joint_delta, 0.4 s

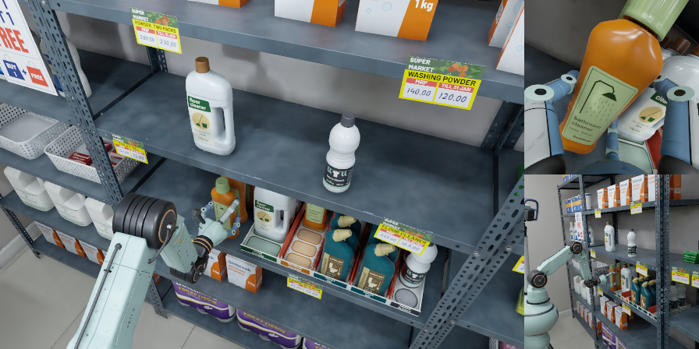R joints -9 50 115 9 -79 89, 666 65 136, 100 0 0, -1 -100 -2, 93, tips 0 -57 148, 44 29 147, -46 29 147. Torso joints 313. Base. Camera -40 -375 1071, 66 30 -69, 41 -91 0

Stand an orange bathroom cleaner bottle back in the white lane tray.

R498484508503501494485t500532496i486478497m513483498
